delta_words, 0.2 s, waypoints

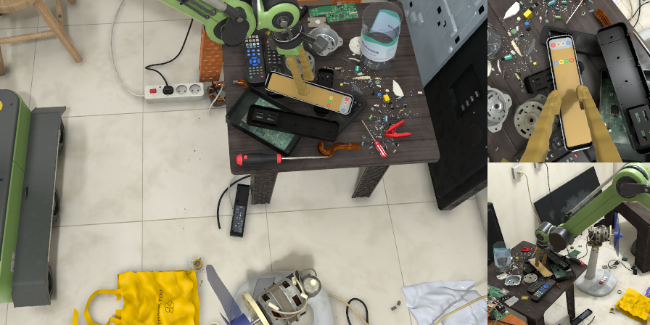R 157 1055 684, 32 94 -8, -31 2 -95, 25. Camera 1544, 1 91 41, 100 -1 0

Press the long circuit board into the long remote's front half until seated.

R right 19 down 26 near 5 tipaway 0 close 25
